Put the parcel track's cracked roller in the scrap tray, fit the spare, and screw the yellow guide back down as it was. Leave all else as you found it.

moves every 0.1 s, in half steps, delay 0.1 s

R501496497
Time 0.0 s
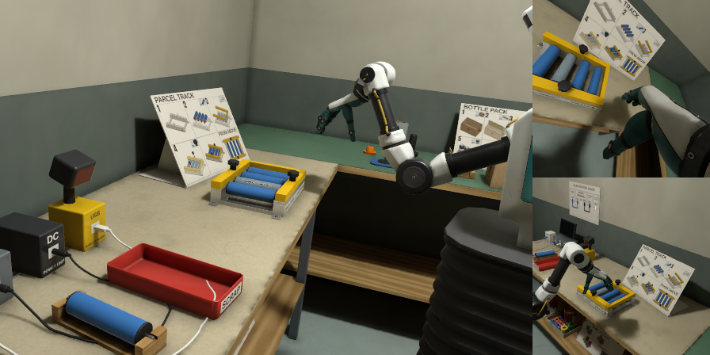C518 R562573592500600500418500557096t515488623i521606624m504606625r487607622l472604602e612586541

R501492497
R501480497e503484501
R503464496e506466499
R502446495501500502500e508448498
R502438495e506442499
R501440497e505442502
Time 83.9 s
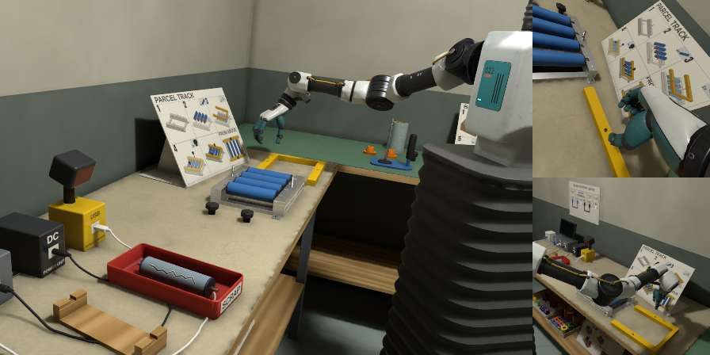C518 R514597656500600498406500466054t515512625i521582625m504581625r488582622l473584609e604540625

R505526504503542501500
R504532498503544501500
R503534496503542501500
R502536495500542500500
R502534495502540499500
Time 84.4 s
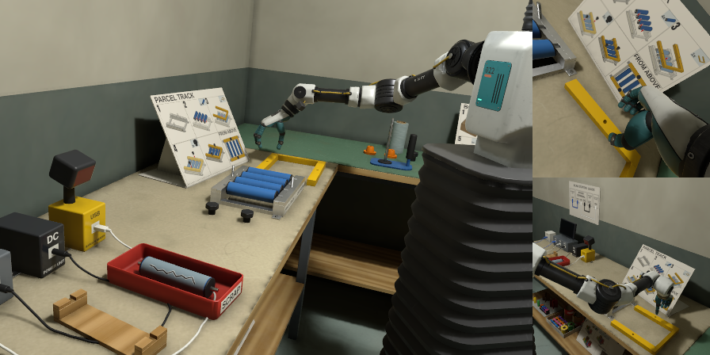C518 R515604658500600499400500497054t515512625i521582625m504581625r488582622l473584609e610543626

R502532495502538499500
R503524496503532501500
R501516497501524502500
R503506496
R501500497
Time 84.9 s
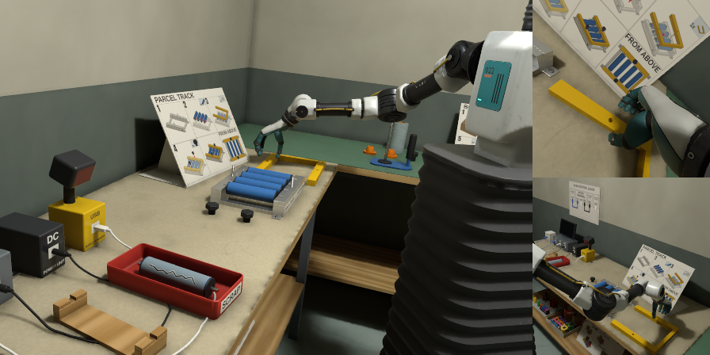C518 R514611658500600500403500525054t515512625i521582625m504581625r488582622l473584609e613550623

hold
hold
hold
R503512496t500505500i500498500m500499500r500498500l500498500
R504528495502502499500t500509499i500496500m500498500
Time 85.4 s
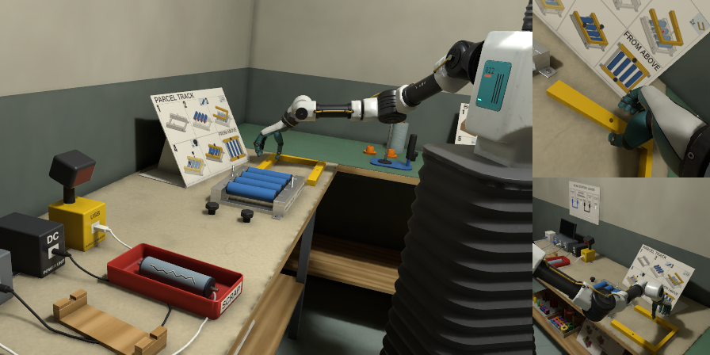C518 R514612658500600500404500526053t515513625i521581625m504581625r488581622l473583609e612551622

R504538495t500504500i500499500m500499500
R501532497t500498500i500499500m500499500
R501518497500500500500
hold
hold
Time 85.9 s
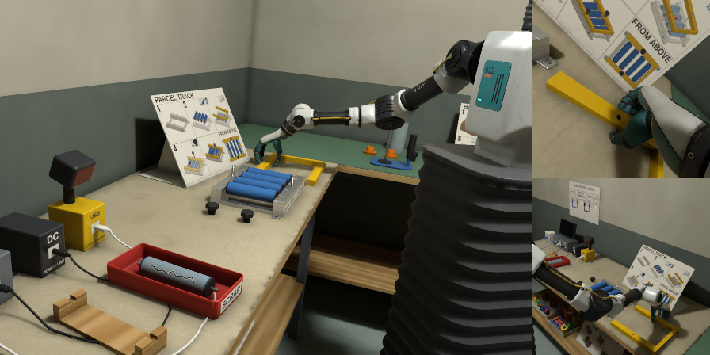C518 R514620658500600500404500527050t515515624i521579625m504580625r488580622l473582609e610555618

Rt500505500i500495500m500495500r500495500l500496500
Rt500505500
Ri500495500m500495500r500495500l500496500
Rt500504500i500495500m500495500r500495500l500496500
Rt500504500i500495500m500495500r500495500l500496500
Rt500504500i500495500m500495500r500495500l500496500
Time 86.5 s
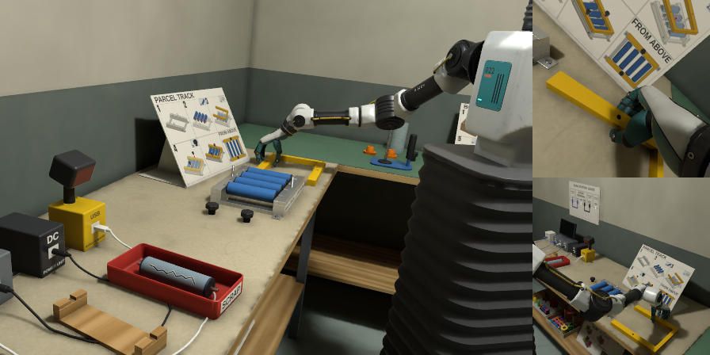C518 R515619658500600500404500527039t515520624i521573625m504574625r488574622l473577609e610555618

Rt500504500i500495500m500495500r500495500l500496500
Rt500504500i500495500m500495500r500495500l500496500
Rt500504500i499500500m500495500r500495500l500496500
Rt500502500i500501500m500494500r500494500l500495500
Rt501512497i500493498m500497498r500498499l500493500
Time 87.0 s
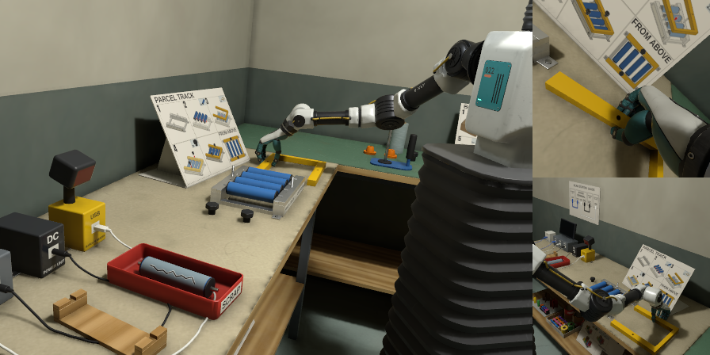C518 R514619658500600500404500527028t515524625i521568625m504567626r488567622l473570609e610555618

Rt502526492i500486496m501494497r500496498
Rt504536486i499481494m501492496r500494498
R499496498501498493500i499483494r500495499
R497494499502496487500i499482494m500490496l500498499
R496492497504494482500r501494498
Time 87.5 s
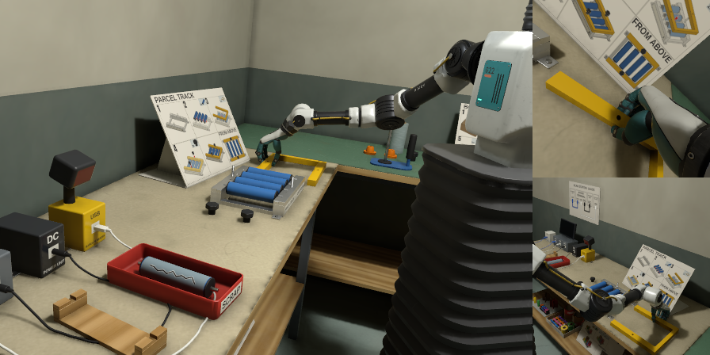C518 R515620658503600500404503526024t516527624i521566625m504566625r487566622l473564609e607555617

R498492496504494482500t503534486
R498488496502494483500
R498484496501494486500
R500466496502496490500
R504450495t501536485m501492498r500498500
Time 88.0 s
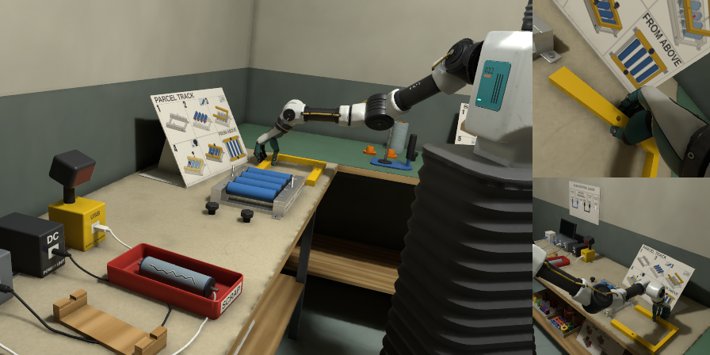C518 R514619658514599503403513522024t517526625i521565625m504565624r488564621l473562608e600555613

R506438499
R506442499
R504458498r500497499
hold
hold
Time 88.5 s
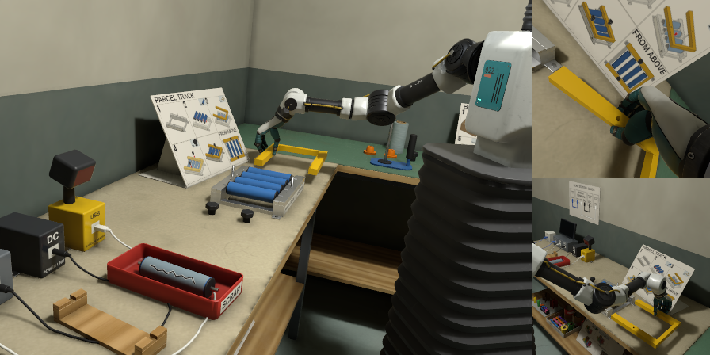C518 R514609658515599504403514521024t517526625i521565625m504565625r487564622l473562608e603551618

hold
hold
R504494495500500496500t500536485i500483495
R505490497
R505470497
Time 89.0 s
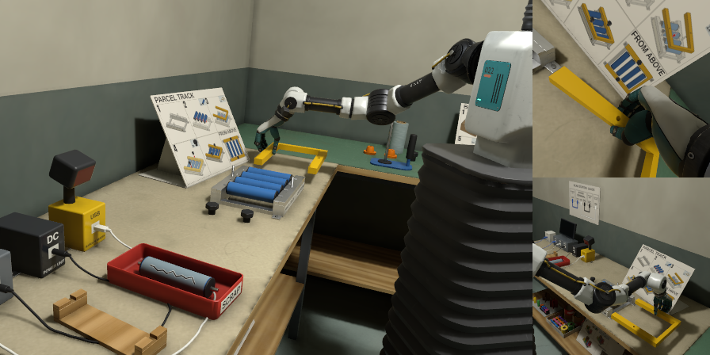C518 R514608658516599503403515521024t517526625i521565625m504565625r487564621l473562608e603551617

R502446495
R497426481
R489426463499502498500
R479444434
R468470410499504498500
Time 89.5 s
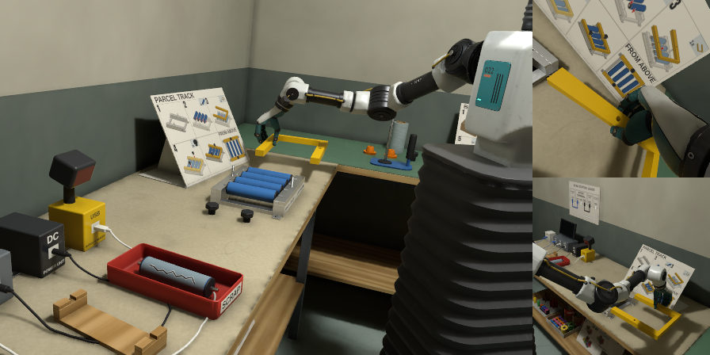C518 R513598655516599503403515521024t516526625i522565625m504565625r487564621l473562608e604548620

R460490394499504498500
R458494391499504498500
R457494394499504498500t499536485r501496499
R460494394
R460494394499504498500
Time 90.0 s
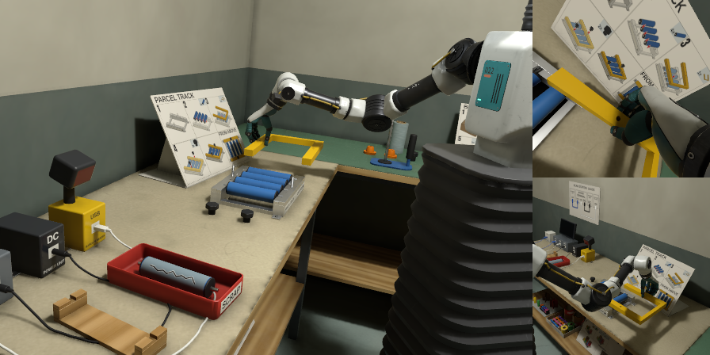C518 R504595632516599502404515524024t516526625i522565625m504565625r487564622l473562608e598557609

R460492394
R460492394499504498500
R460494394
R461494396499504498500
R464494402
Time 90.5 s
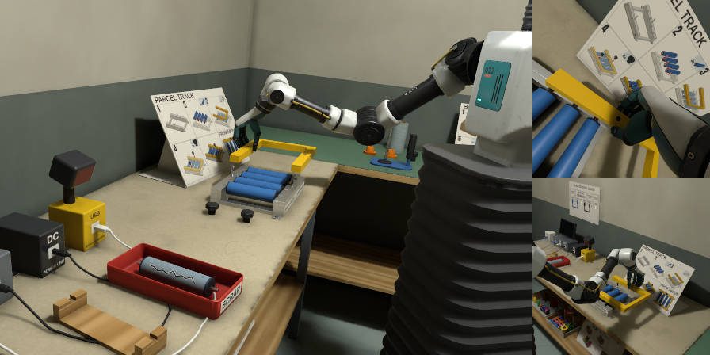C518 R494595607515599502405514527024t515526625i522565625m504565625r488564622l473562608e587564589

R469496417499502498500
R479498434
R485500449
R489502458
R495500473
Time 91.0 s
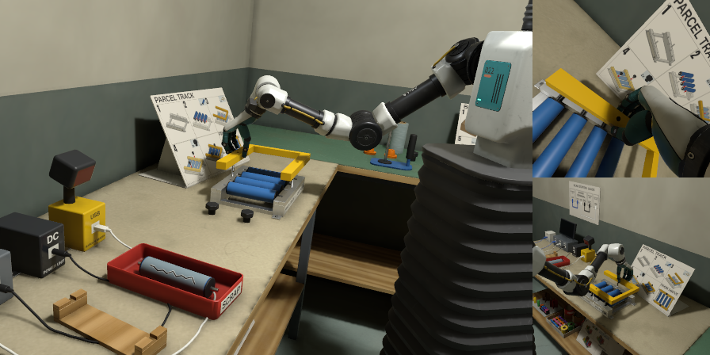C518 R487596589515599501405514528024t515526625i522565625m504565625r488565622l473562608e580564573

R500496487
hold
R504492498499500498500
hold
R504494498
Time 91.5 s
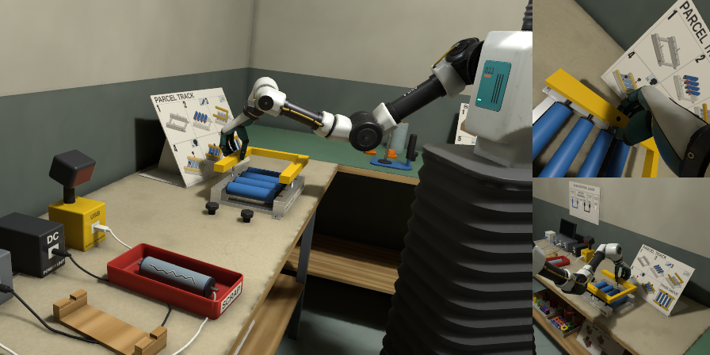C518 R486596586515599501405514528024t515526625i522565625m504565625r488565622l473562608e579564570

hold
hold
R502496499
R501496497
R500498496499502498500t501536485i499484495m500493498
R499500494
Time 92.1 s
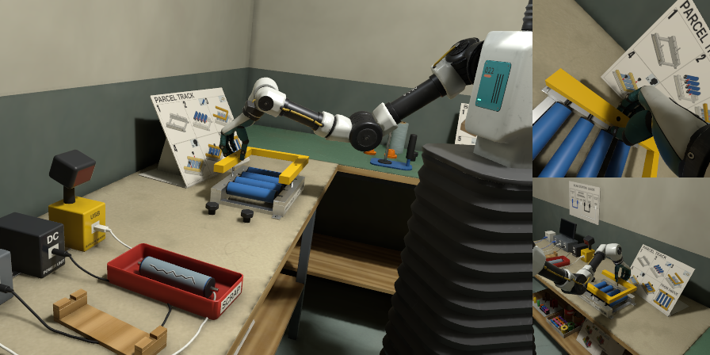C518 R485597586515599501405514528024t515526625i522565625m504565625r488565622l473562608e579564570

R500502496
R500502496
R500500496
R500498496
R501498497
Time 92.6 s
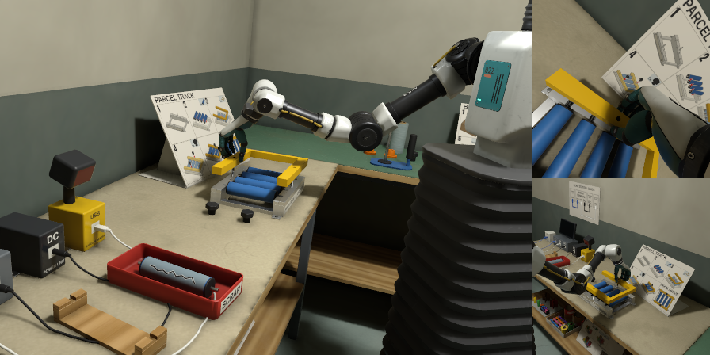C518 R485598585515599500405514529024t515526625i521565625m504565625r488565622l473562608e579564569

R504500498
R504504498
R504504498
R504504498
R504502498
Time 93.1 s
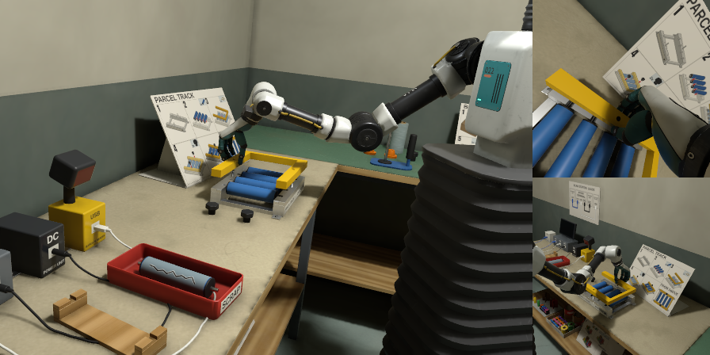C518 R484600585515599500405514529024t515526625i521565625m504565625r488565622l473562608e579564569

hold
hold
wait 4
R504492500
hold
hold
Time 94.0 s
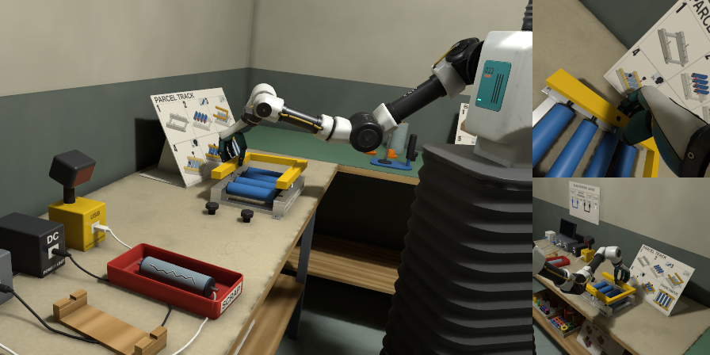C518 R485601585515599500405514529024t515526625i521565625m504565625r488565622l473562608e579564569

hold
R502494499
R502494499499498498500
hold
R504494498501496497500
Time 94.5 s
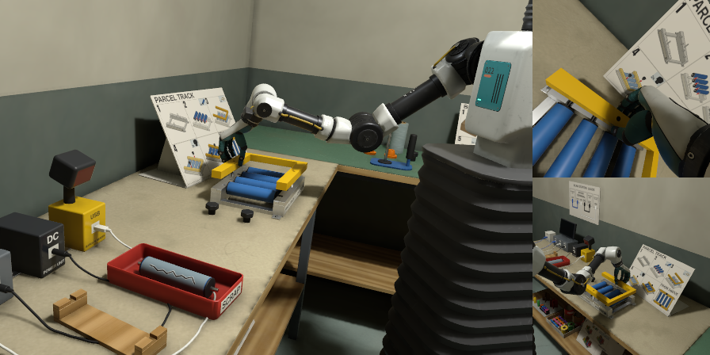C518 R485601585515599500405514528024t515526625i521565625m504565625r488565622l473562608e579564569

R503494496501496497500
R503494496501496497500
hold
R502494499499498498500
hold
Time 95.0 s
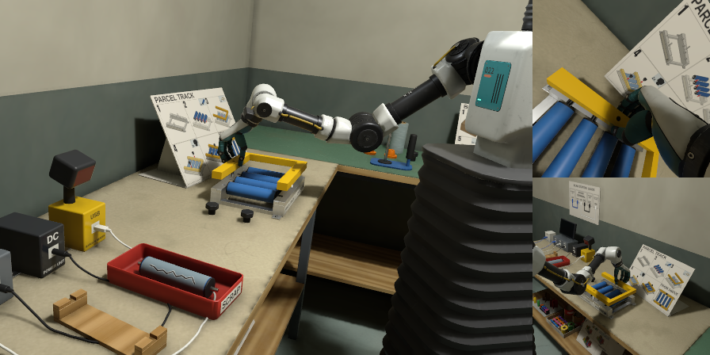C518 R485601585515599501405514527024t515526625i521565625m504565625r488564622l473562608e579564569

hold
hold
R504502498
R504512498
R506520499501502497500
R504520500502502499500
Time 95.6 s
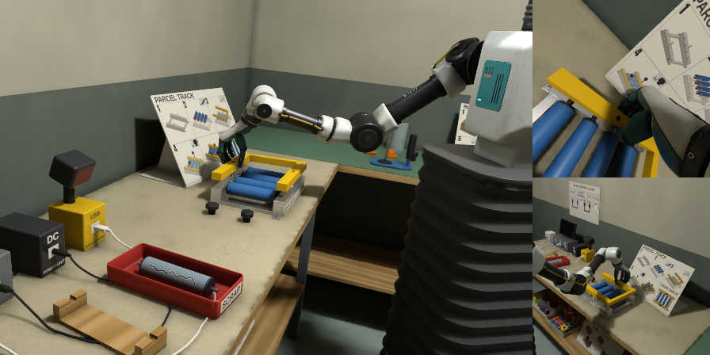C518 R485603585515599501405514526024t516526625i521565625m504565625r488564622l473562608e580565569

R506520499502502499500
R504516500500502500500
R506508499499502507500
R506502499499500516500t500528490i499488496m500494498
R507498501500500521500t500510498i500496499m500498500r500499500
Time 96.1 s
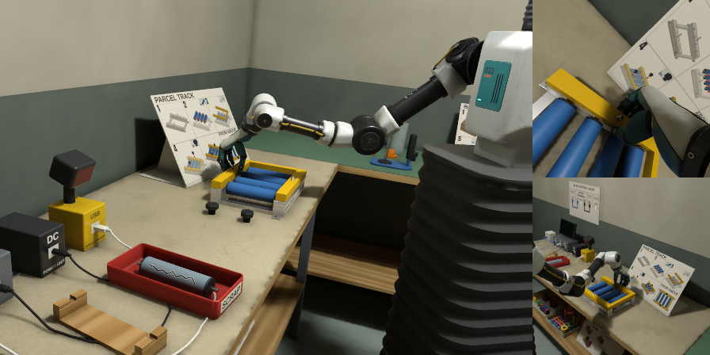C518 R485608585511599501405510528024t515526625i521565625m504565625r488564622l473562608e583568570

R507496501499500519500t500499500i500501500m500501500r500501500l500501500
Rt500497500i500503500m500503500r500503500l500504500
Rt500495500i500505500m500505500r500505500l500506500
Rt499486499i500515500m500514499r500513499l499517501
Rt499489499i500512500m500511499l500515501
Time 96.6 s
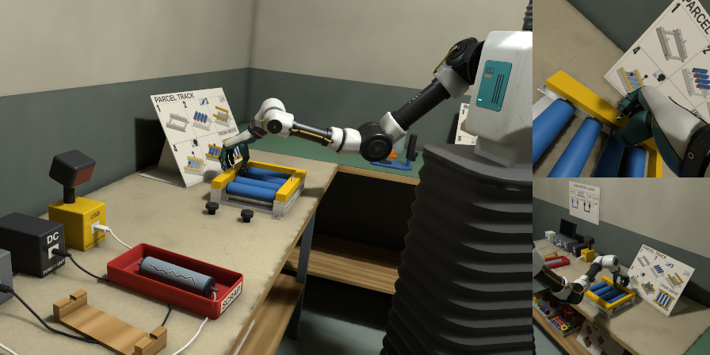C518 R485608585501600501404500528030t516523625i521568625m504568626r488568622l473566609e588571572

Rt499493499i500507500l500511500
Rm500501500r500503500
Rt500501500
R503480496t500502500l500501500
R503458496
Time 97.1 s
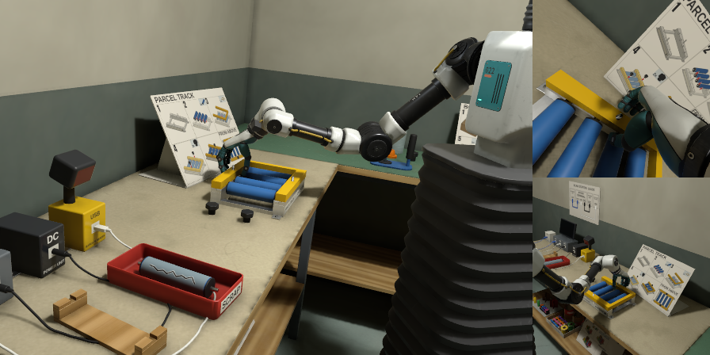C518 R485608585501600500404501528051t515513624i521579625m504579625r488579621l473581609e588571572

R499436485
R495426464500502500500
R489440431
R482464401
R479488382500502500500
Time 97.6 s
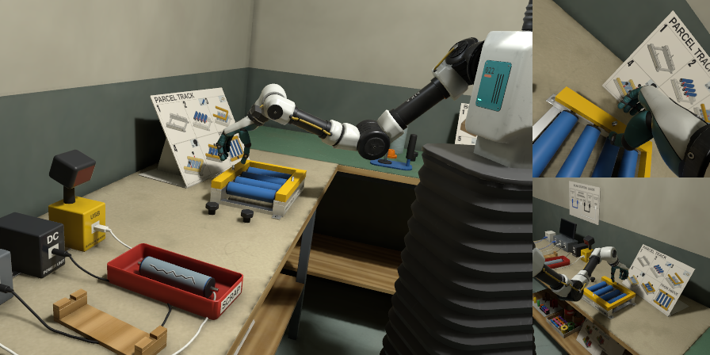C518 R484596579500600500404500529049t515515624i521579625m504579625r488580621l473582609e584569568

R477494374
R477496374
R477496374
R478500378
R479506382500502500500
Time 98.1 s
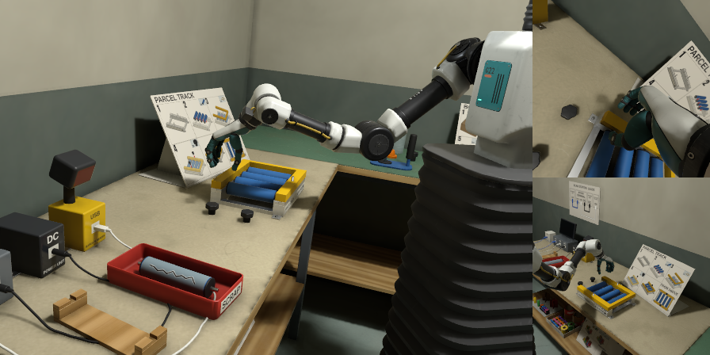C518 R478595551501600500405501530049t515515624i521579625m504579625r488580621l473582609e579565546

R484530405
R488558434499502503500
R497574468
R501564488
R504540498500502500500
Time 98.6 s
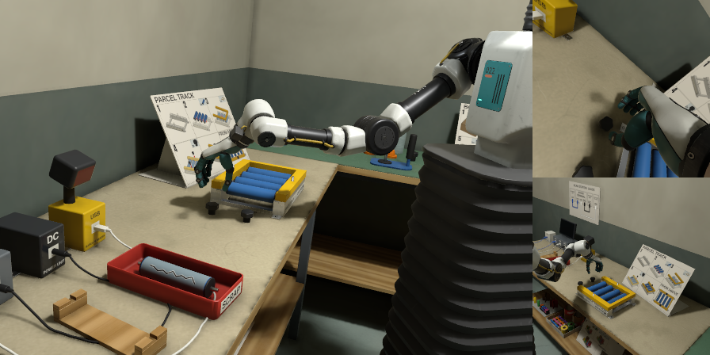C518 R475605531501600500405500531049t515515624i521579625m504579625r488580621l473582609e577559534

R504518500
hold
hold
R504508498t500501500i500499500m500499500r500499500l500499500
R504522498501498502500t500504500i500498500
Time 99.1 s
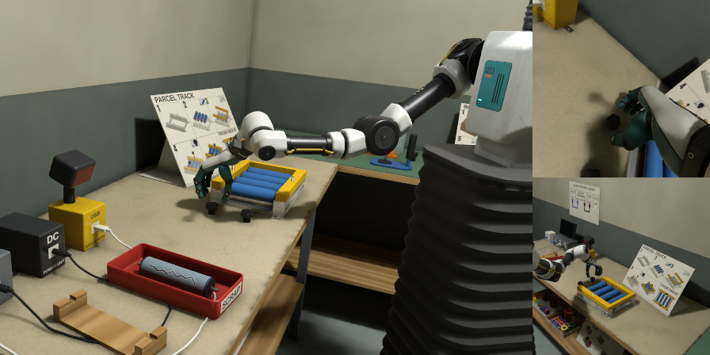C518 R475610531501600500405501532049t515515624i521579625m504579625r488580621l473582609e577559534

R504530498t500500501i499500500m500501500
R503528501t500505500i500497500m500499500
R502516499t500499500i500499500
Rm500499500
Ri500501500
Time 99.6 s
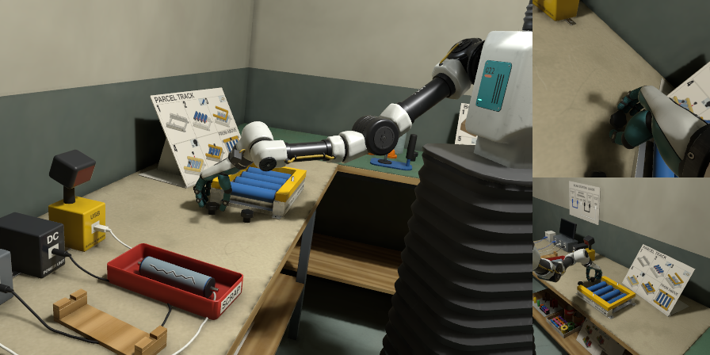C518 R475617531500600500405500531044t515517624i521577625m504577625r488579621l473581609e577559535

Rt500505500i500494500m500495500r500494500l500494500
Rt500503500i500499500m500499500r500493500l500493500
Rt501514498i500493499m500497499
Rt500503500i500495500m500496500r500495500l500495500
Rt499503500i500496500r500495500l500495500
Rt499495501i500502501r500495500l500495500
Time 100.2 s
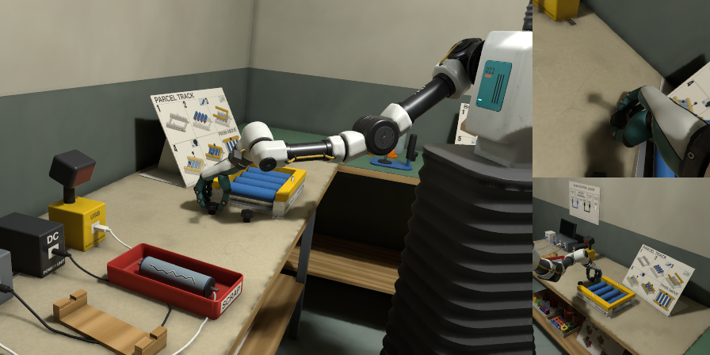C518 R475617531500600500405500531033t516525623i521571625m504574624r488572621l473574609e577559535

Ri500503500m500496500
Rm500496500
Rt501511498i500493498m500498499
Rt502525493i499485497m500496498
Rt504536487i499480495m500493497r500499500l500499500
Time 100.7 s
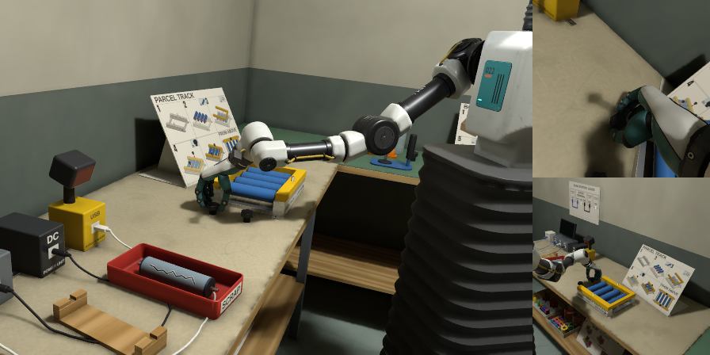C518 R475617531500600500405500531033t515522624i521572625m504568625r488567621l473569609e577559535

Rt503529490i499484496m500491497
R502492499t502520494i499485496r500498500l500498500
R502476499
R502456499t501518495i499486497
R504444498t501517495i500487497m501492498
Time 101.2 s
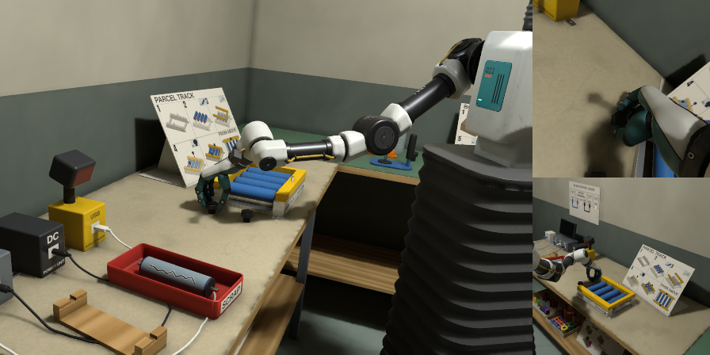C518 R475616531500600500405500531027t515527623i521570625m503569625r488565621l473567609e577559535

R504446498t501516496i500488497m501493498
R504464498t501516496i500489497m501494498
Rt500515496
Rt500515496i499491498
Rt501514496
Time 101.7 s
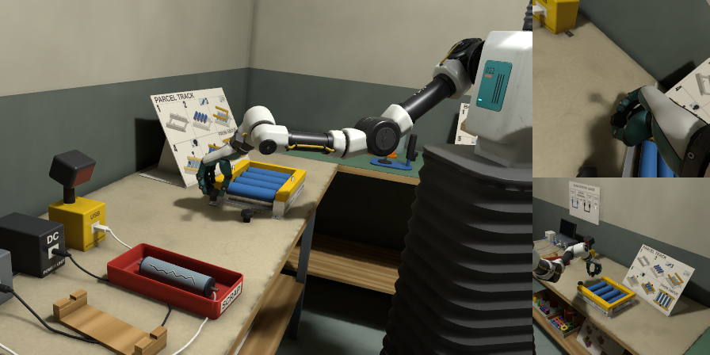C518 R475607531500600500405500531028t515526624i522569625m504569625r488565621l473567609e578560534

hold
R502482499500498500500
R502460499500494500500
R503432505498486501500t501516496
R507414517500478500500
